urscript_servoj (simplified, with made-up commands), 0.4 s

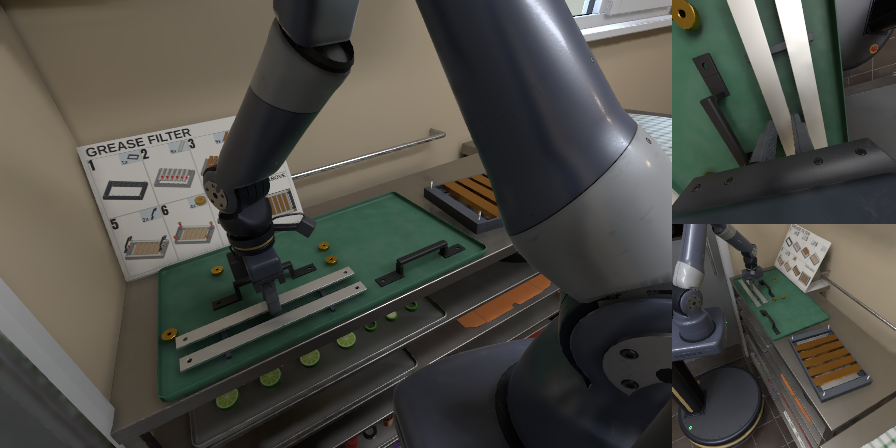R joints -48 41 93 0 45 122, 352 328 30, 0 0 -100, -96 -29 0, 23. Torso joints 532. Base. Camera -65 244 417, 85 -9 -52, -17 -98 -10
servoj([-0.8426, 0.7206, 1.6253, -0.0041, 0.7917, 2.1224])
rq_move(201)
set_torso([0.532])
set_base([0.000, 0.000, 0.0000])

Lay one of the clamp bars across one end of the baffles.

servoj([-0.7103, 0.5907, 1.6538, -0.0037, 0.8916, 2.0038])
rq_move(227)
set_base([0.000, 0.000, -0.0001])
